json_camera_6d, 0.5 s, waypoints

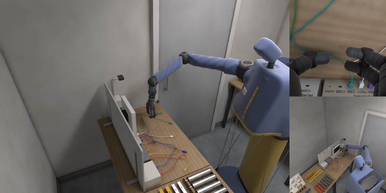R 53 184 2013, -6 87 49, 41 47 -78, 28, tips 0 -26 158, 15 25 160, -15 25 160. Base. Camera 1389, -3 -83 -56
{"arm": {"position": [0.053, 0.184, 2.013], "rotation": [0.909, -0.157, 0.386, 0.412, 0.471, -0.780], "gripper": 0.028, "thumb": [0.000, -0.026, 0.158], "index": [0.015, 0.025, 0.160], "middle": [-0.015, 0.025, 0.160]}, "base": [0.000, 0.000, 0.000]}

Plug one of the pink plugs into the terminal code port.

{"arm": {"position": [0.093, 0.122, 2.056], "rotation": [0.918, -0.157, 0.365, 0.393, 0.500, -0.772], "gripper": 0.028, "thumb": [0.000, -0.026, 0.158], "index": [0.015, 0.025, 0.160], "middle": [-0.015, 0.025, 0.160]}, "base": [0.000, 0.000, 0.000]}
